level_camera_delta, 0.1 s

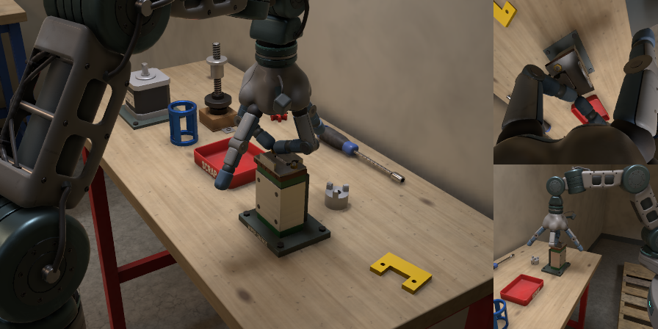R 40 456 820, 0 100 0, -74 0 67, 2, tips 0 -10 127, 116 0 145, 0 11 127, -116 0 145. Camera 1396, 0 50 87, 100 1 0

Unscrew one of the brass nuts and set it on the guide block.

R500500500499442500498t500503498i495500504m500495496r505500504
